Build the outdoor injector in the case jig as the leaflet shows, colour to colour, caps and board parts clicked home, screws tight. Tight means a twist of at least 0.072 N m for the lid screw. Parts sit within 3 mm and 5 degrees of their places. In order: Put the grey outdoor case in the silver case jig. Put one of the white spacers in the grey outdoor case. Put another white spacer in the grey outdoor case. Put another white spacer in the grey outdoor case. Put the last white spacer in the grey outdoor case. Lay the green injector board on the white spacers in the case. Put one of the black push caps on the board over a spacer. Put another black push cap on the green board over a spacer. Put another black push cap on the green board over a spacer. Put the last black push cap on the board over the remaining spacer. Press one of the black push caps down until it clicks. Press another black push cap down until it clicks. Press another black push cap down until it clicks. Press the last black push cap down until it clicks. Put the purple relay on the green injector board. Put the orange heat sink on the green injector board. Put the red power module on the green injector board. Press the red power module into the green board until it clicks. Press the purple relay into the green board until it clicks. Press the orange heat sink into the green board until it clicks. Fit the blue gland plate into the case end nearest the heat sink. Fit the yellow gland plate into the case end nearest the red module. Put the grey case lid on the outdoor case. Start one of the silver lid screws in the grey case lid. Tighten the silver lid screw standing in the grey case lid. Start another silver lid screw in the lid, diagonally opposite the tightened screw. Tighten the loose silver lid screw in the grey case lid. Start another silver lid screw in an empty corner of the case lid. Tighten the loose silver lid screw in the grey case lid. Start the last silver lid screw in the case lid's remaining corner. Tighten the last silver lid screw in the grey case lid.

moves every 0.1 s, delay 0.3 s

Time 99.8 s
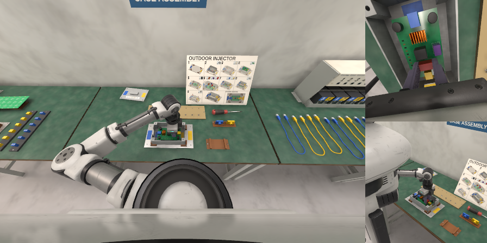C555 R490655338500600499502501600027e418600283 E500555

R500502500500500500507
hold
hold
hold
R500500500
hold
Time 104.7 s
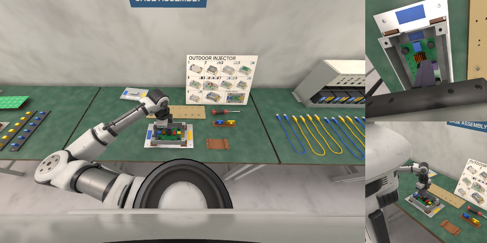C555 R477650339500600500502500600000e415597273 E500555

R500516500500500499500
R500517500
hold
hold
R500497500
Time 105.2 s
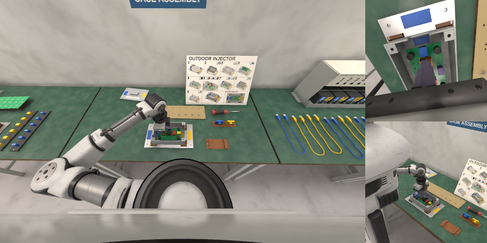C555 R475653339500600501502499600000e414599272 E500555

R502481501499502500500e499487506
R511477503500513500500
R522483504500525501530
R533492507500537500500
R540495510500544500500e512492540
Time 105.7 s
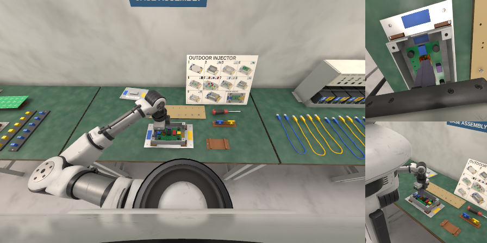C555 R477647338500600500509500600000e414595273 E500555

R542496510500547500500e515490543
R543496510500548500500e517490543
R543498510500548500500
R543498510501548500500
R543500510501548500500
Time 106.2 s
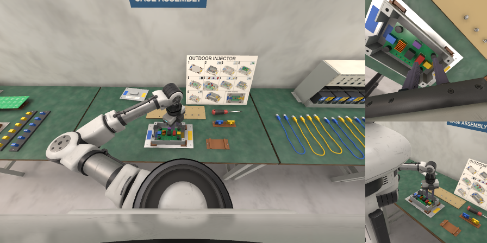C555 R496644343500600499575501566030e421591293 E500555

R543500510500548500500e527495538
R543502510500548500500e530493537
R542503509500548500500
R542505509501548500500
R542505510501548500500
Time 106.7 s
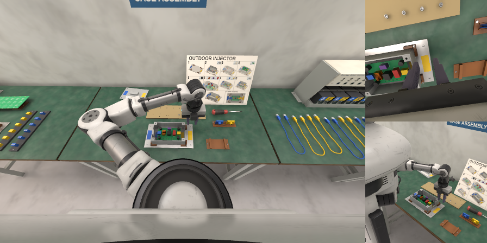C555 R519644348499600500599500486030e435588314 E500555

R543506510500548500500e535498528
R543507510500549500500e536497526
R542509509500549499500e537498523
R540509509501546499500
R535508508501536499500
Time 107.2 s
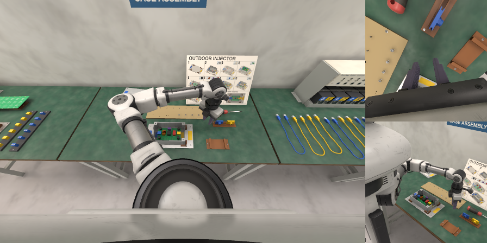C555 R543647353499600500546500411030e453587329 E500555

R527507506501525500500
R515505503500513500500
R506502501
hold
hold
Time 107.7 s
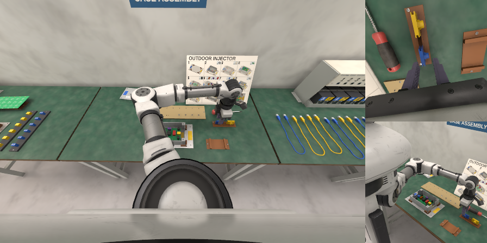C555 R556651356500600500500500400030e468589336 E500555

R501509500500501500500
R502517501500503500500
R502520501
R501516501500501500470e501504500
R500511500
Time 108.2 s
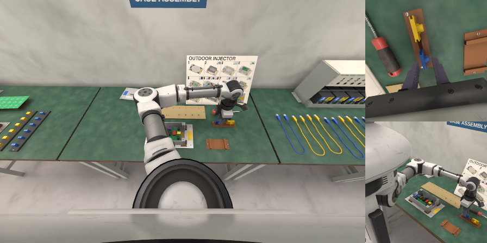C555 R557655356500600500498500400030e469591336 E500555

R500505500
hold
hold
hold
hold
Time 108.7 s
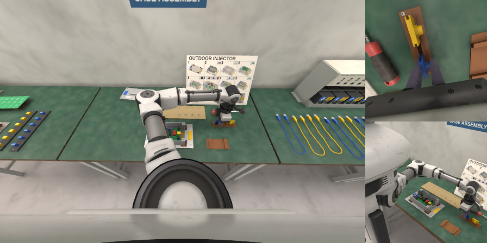C555 R557658356500600500497500400018e469592336 E500555

R500482500
R497465499500501500500
R485467497500507500500
R470481494500514500500e473487489
R456489492500521500500e458490480
R447490491500525500500e454489474
R443490489500527501500
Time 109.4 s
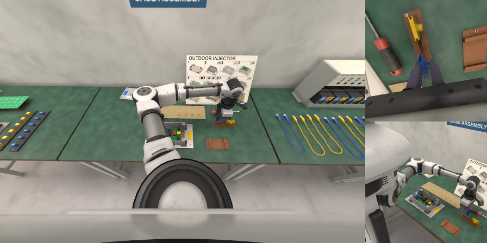C555 R551647355500600500488500401018e463586334 E500555

R443491489500527501500
R443492489500527501500
R442494490500527501500e457493457
R442495489500527501500e459493453
R442496489499527500500e464495451
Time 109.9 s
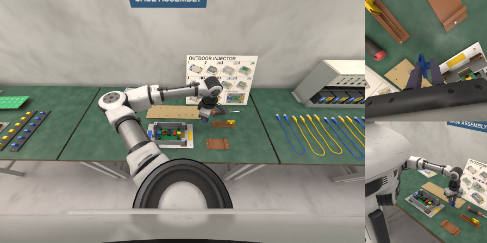C555 R526643350501600500448501414018e438583317 E500555

R442498490499528500500e467495449
R442500490500528501500
R443501489500528501500
R443501489500527501500
R443503489500527501500e483498450
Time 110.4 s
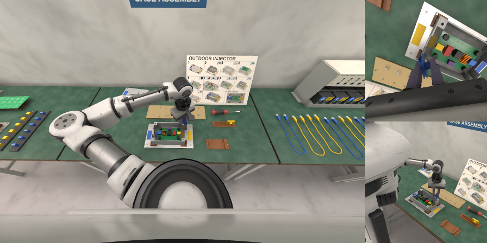C555 R496640345501600499414500448018e420580292 E500555

R444505490500527501500e488496452
R451505492500521500500
R462505493500514500500
R479503496500508501500
R493501499
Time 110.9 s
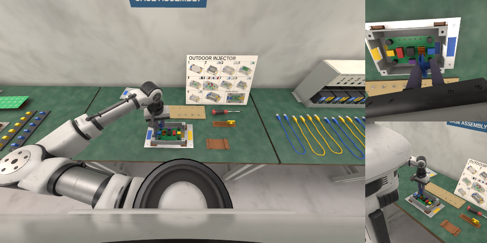C555 R467642340500600500400500493018e412580267 E500555

hold
hold
R499505500499499499500
R498509499
R498509499499500499500
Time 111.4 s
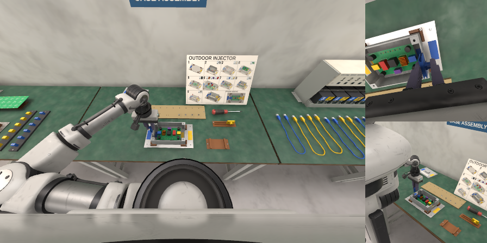C555 R459643339499600500400499503018e411580263 E500555

R499505500
R501502500
R503503500
R502504499
R500506499
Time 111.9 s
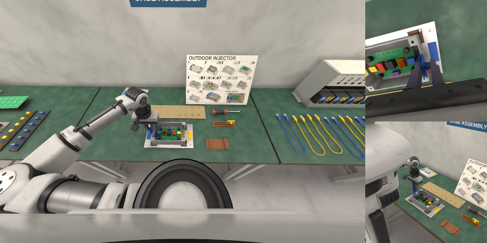C555 R459645339501600498400501503018e411582262 E500555

R499504501
R500501502
R500501501
R500502500
hold
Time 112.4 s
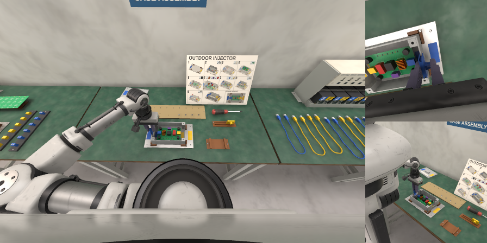C555 R459647339501600498400501503018e411583263 E500555

hold
R500500499
hold
R500501500
R500505500
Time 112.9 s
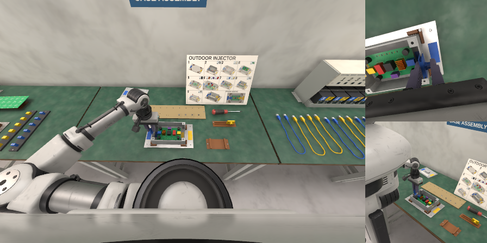C555 R459648338501600498400501503018e411583263 E500555

R500510500
R500513500
R500512500e501503502
R500510501e501501503
R500507500
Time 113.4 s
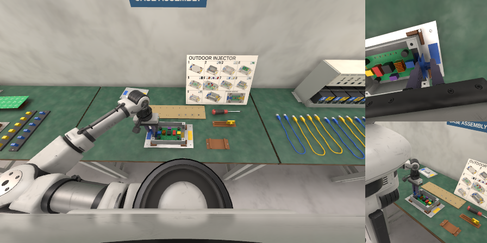C555 R459651338501600498400501503018e411585263 E500555

hold
hold
R500503500500500500510
R500503500500500500508
hold
hold
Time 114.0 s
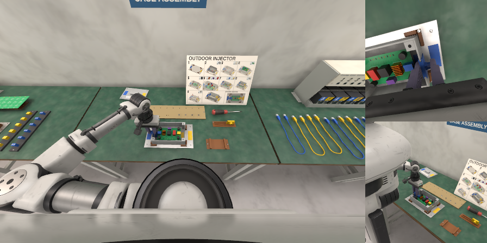C555 R459654338501600498400501503018e411585263 E500555

hold
hold
hold
R500500500
hold
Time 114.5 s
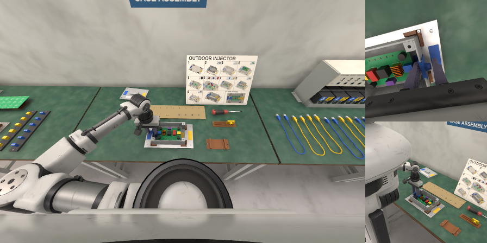C555 R459655338501600498400501503026e411586263 E500555

hold
R500484500
R502470500500499500500
R514473502500494500500
R529487504500488500503
R543495507500483500500e506500534
R550496508500480500500e508499540
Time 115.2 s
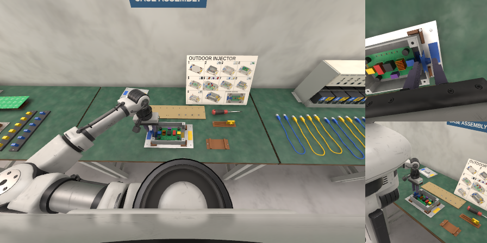C555 R461646339501600499400501499026e411582264 E500555

R554496509500478499500e513500547
R555497509500478499500
R555498509500478499500
R555497509500478500500
R555499508500477500500
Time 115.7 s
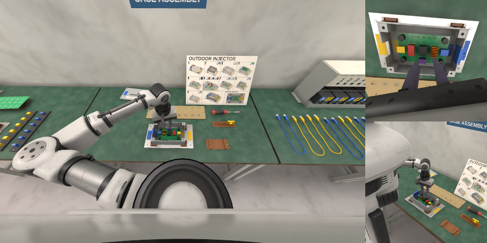C555 R486643343501600499406501465029e417582285 E500555

R555500508500477500500e530503548
R554501509500478500500e533501546
R554502509500478500500e536501544
R555503509500478499500
R555503509501477499500
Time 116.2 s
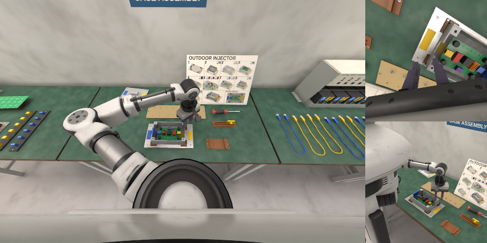C555 R517643347500600499430500429029e432584310 E500555

R554504509501477500500
R554505509500478500500e546504532
R554507509500478500500e549504529
R554507508500478500500e549504525
R554508508500478499500e550507521
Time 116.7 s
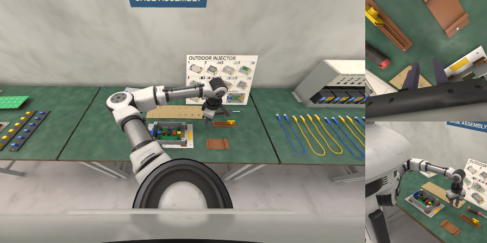C555 R545646352500600500463500407029e454587330 E500555

R553508509500479499500e549507517
R545508508500483500500e545505513
R535507505500488500500
R519504503
R507501501501498499500
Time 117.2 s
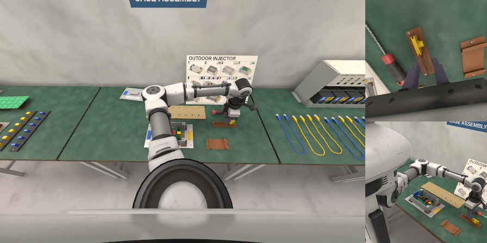C555 R569650355500600500495500400029e480589340 E500555

hold
hold
R499509500500502500500
R499517499499503500500
R499520499
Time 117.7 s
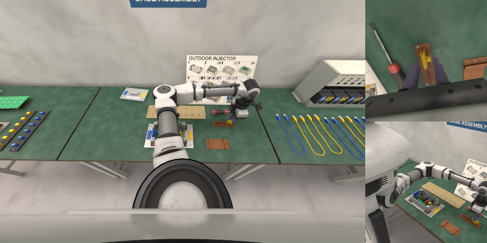C555 R574651356500600501500501400029e485590341 E500555

R500516500500501500470
R500510500
R500505499
hold
hold
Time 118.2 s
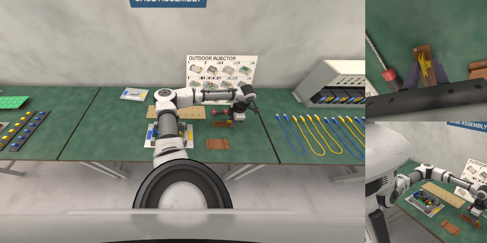C555 R574658355500600500497500400029e485594340 E500555

hold
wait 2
R500481500e500487502
R498464500500498500500
R487465497500490500500
R473480492500481500500
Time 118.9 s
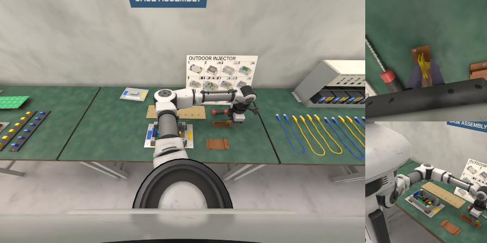C555 R574657355500600500497500400018e485593340 E500555

R460488489500473500500e463496490
R452488487499467501500e456496486
R449488486499464501500e451499481
R448490485499464500500e452501477
R447494485499464500500e451499473
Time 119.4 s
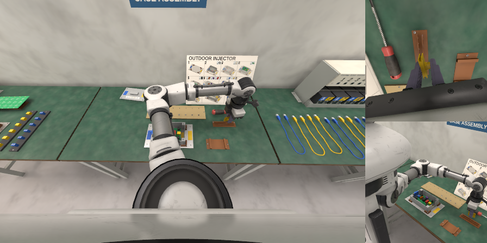C555 R562645352500600501527501404018e470588337 E500555

R447496485499464500500
R447498485500463501500
R447501485500463501500
R447503486499464501500
R448505486499466500500e461504455
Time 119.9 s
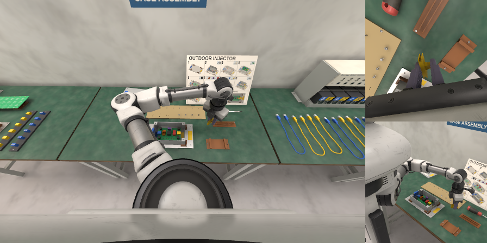C555 R532641344500600500584500445018e445589322 E500555

R456506488500473500500e467502458
R466506490500481500500
R481503495500490500500
hold
R500500500
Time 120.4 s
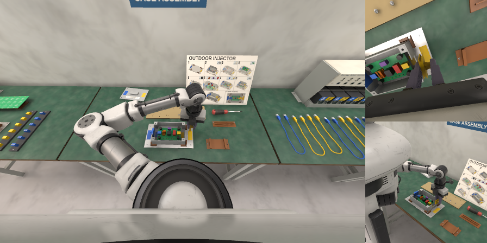C555 R510643338500600500600500492018e426592301 E500555

hold
R500501500
R500504500499501500500
R501507500
R501507500
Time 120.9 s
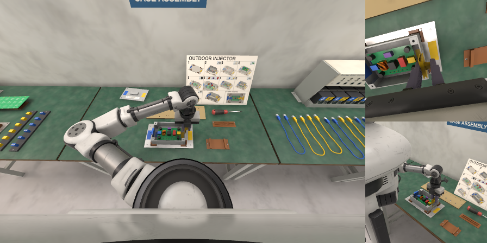C555 R507644337500600500600500498018e425592299 E500555

R500505500
R498503500
R497502500
R498504501
R500505501
